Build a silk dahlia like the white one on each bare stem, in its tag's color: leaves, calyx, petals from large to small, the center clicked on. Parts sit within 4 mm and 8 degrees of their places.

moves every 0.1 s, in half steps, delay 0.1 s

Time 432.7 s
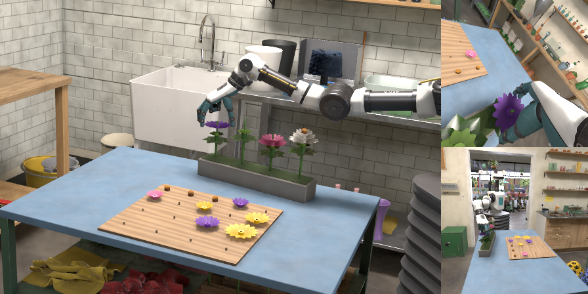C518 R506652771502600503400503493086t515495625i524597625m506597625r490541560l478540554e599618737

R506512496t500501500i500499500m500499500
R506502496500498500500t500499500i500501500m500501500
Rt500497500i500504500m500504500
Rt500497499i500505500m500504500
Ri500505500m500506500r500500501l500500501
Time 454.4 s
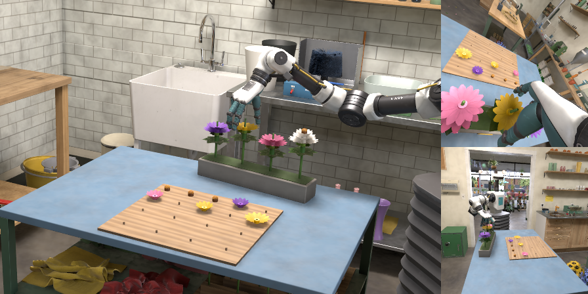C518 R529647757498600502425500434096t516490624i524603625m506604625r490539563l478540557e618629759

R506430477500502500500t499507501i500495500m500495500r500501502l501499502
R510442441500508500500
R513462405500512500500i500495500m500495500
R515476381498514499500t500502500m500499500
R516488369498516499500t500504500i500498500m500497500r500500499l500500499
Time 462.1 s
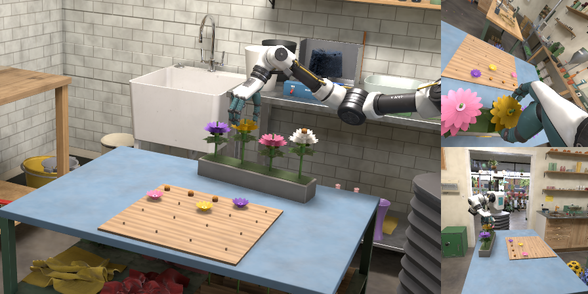C518 R529644757498600499424498435068t515503624i524587625m506587626r490541559l478541554e618628760

R503496497t500495500i500506500m500506500
Rt500495500i500507500m500507500r500500502l500500502
Rt500498500r500498503
Rr501498504l501498503
R503490497l501498503
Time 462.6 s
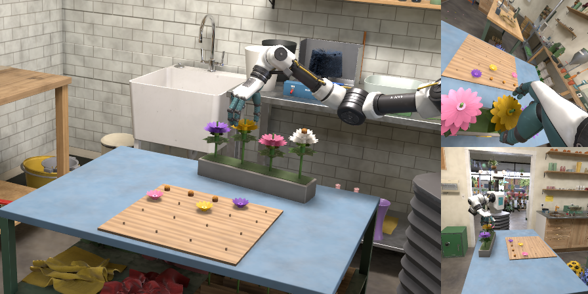C518 R529644758498600499425498434082t515498624i524595625m506595626r490540561l478541555e617627759

R503480497r500500502
R503464497r500500502l500500502
R503450497l500500502
R492446479500504500500t500506500i500495500m500495500r500501502
R472452445500510500500
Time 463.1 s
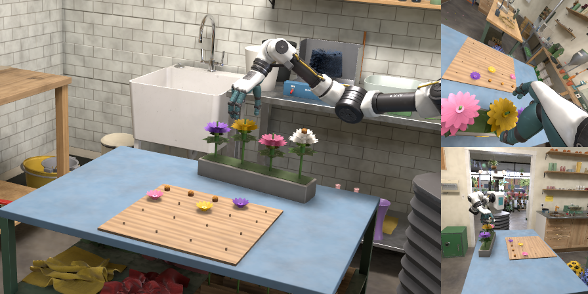C518 R529637757498600499424498435081t515499624i524595625m506595626r490539565l479539559e615626758

R452464412500518500500i500495500
R440476391500522500500t500505500i500495500m500495500
R436492380500524500500t500503500i500499500m500499499
R439510379502524501500t500507500i500497500m500497499r500500498l500500498
R447534385502526501500t500502500m500499500r499500500l501500500
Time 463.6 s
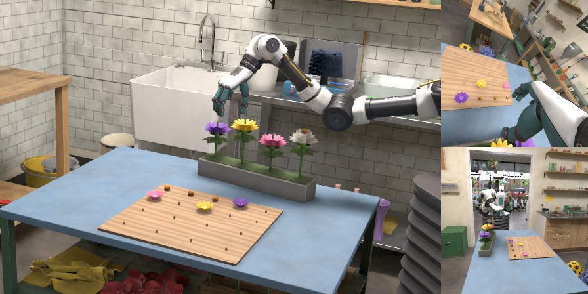C518 R517631737498600498416498446067t515506624i524588625m506588625r490540566l479539560e601627737

R458560395500528500500t501505500i500496500m500496500r500500498l500500499
R467586404500528500500t500499500i500499500m500499500r500500501l500500501
R476598414500528500500
R479604417502526501500
R480604420502524501500
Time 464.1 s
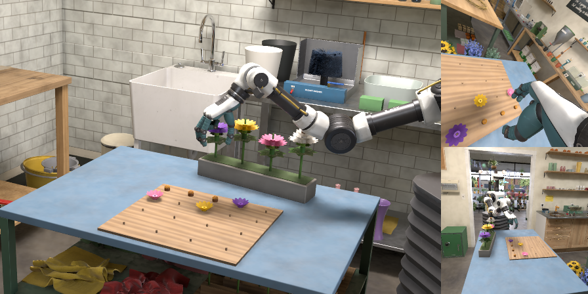C518 R505651709499600499405498470062t515509624i524585625m506586625r490540566l478539559e598637714

R481604421500524500500t500499500
R481604425500526500500
R487592441500524500500
R493572462502516501500
R497544483
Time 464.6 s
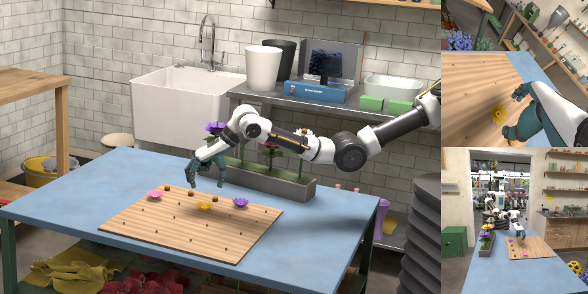C518 R500677691499600500400499490063t515508624i524585625m506586625r490540566l478539559e602646697

R501518494499502502500
hold
hold
hold
R503510499
R503522499
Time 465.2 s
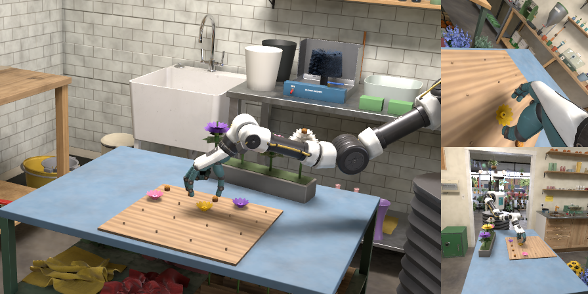C518 R500681690499600500400499492063t515508624i524585625m506586625r490540566l478539559e603647695

R504530500
R503526499
R503522499
R503516499t500506500i500494500m500494500
R503508499t500512500i500488500m500488500
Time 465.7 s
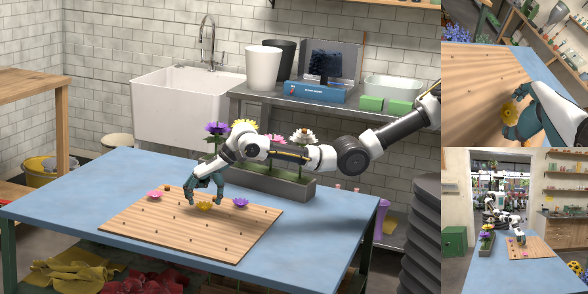C518 R500688690499600499400499492063t515508624i524585625m506586625r490540566l478539559e604648695

R503500499502498501500t500512500i500488500m500488500
Rt500503500i500499500m500499500
R503496499500500500500t501505500i499500500m500501500r500500498l501500498
R503496499500502500500t501505499r500500497
Rt500506499i499496499m500497499l501500497
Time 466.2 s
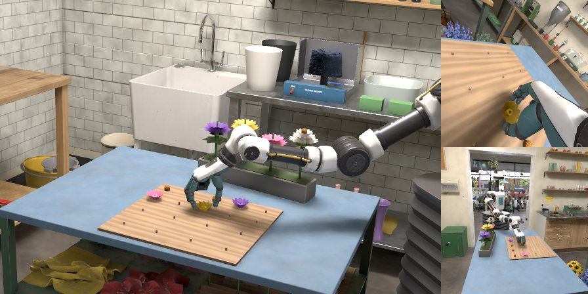C518 R500690690499600500400499491049t515515625i524578626m506579625r490540566l479539559e604648695

Rt500506499r500500497
R503496499r500500497l500500498
Ri500497500l500500498
R503484499m500498500r500501498l500501498
R503466499
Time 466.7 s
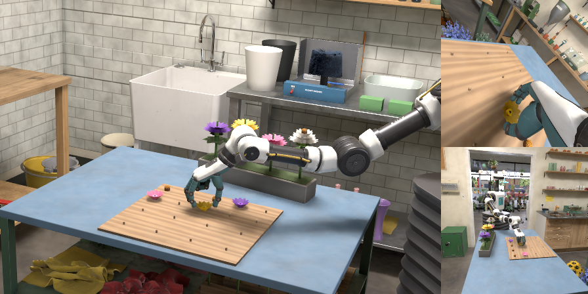C518 R500690690499600500400499492047t515516624i523578625m506578625r490540561l479539556e604648695

R505440503
R508418510r499501499
R512402527500494500500
R516398547500484500500
R522396563500476500500
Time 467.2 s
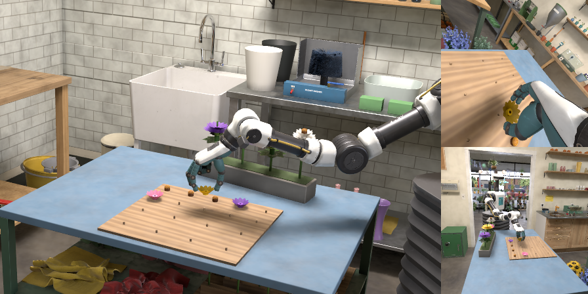C518 R501675692498600500400498491047t515516624i524578625m506578625r490541560l479540554e603647697

R526396569500474500500
R525392571500476500500
R525392571501478498500
R525396571499478497500
R527398574498474499500
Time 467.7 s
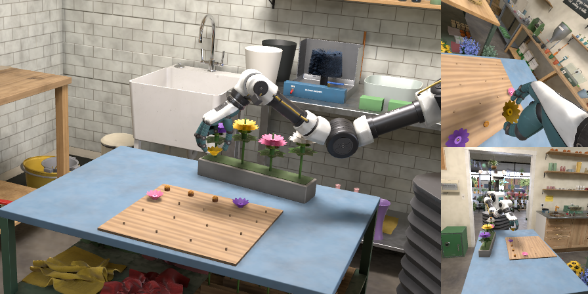C518 R505652708498600500404498473047t515516624i524578625m506578625r490541559l479540554e599639713

R535410582500474500500
R545430593500474500500
R554458602500476500500
R562482610500476500500
R563504606500476500500
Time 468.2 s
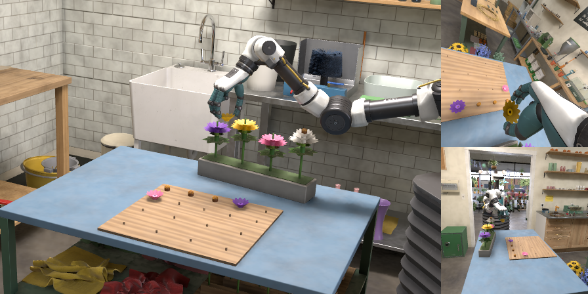C518 R514630732499600500413499451047t515516624i524578625m506578625r490541559l479540554e599627732

R563512602500478500500
R555512582498482499500
R540508560498486499500
R526504534500492500500
R512500512
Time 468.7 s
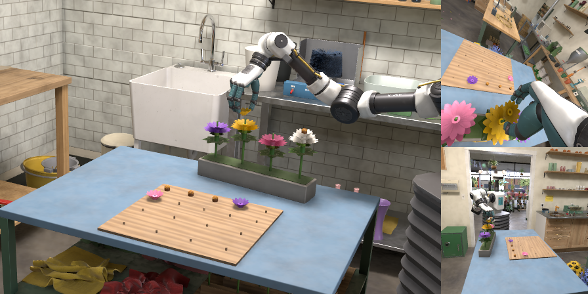C518 R527633754499600499422499437047t515516624i524578625m506578625r490541559l479540554e611624754

hold
hold
hold
R504498500501500503500
R507500499504500506500
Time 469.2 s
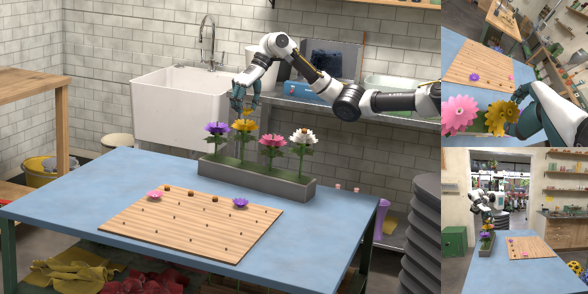C518 R529633757499600499424499435047t515516624i524578625m506578625r490541559l479540554e613624756

R507502499505500509500
R506502496505500509500
R504506495
R503508497
R503510497
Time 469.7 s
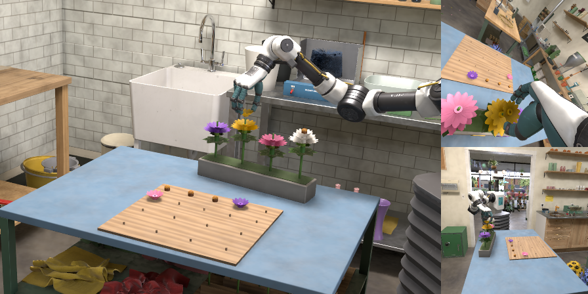C518 R529635757493600502424497435047t515516624i524578625m506578625r490541559l479540554e618625761

R503506499499500502500
R503502499
hold
R503496497
hold
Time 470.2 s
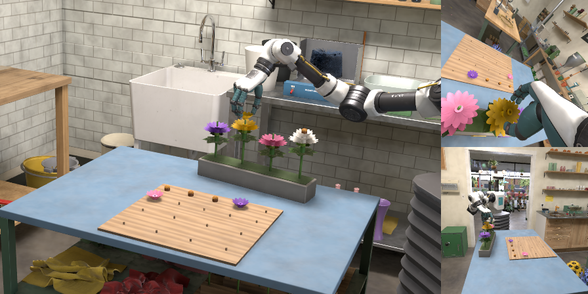C518 R529637758493600502424496435047t515516624i524578625m506578625r490541559l479540554e619626762

hold
R503504499
R503514499
R503518497
R503514497t499504500i500497500m500498500
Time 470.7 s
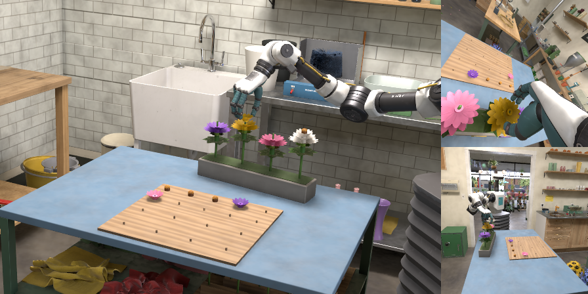C518 R529639757493600502424496435047t515516624i524578625m506578625r490541559l479540554e620626763

R503506497500498500500t500501500i500499500m500499500
Rt500499500i500501500m500501500
R503498497500498500500t501497500i500504500m500504500
Rt500495500i500506500m500506500
Rt500493500i500507500m500506500r500500502l500500502
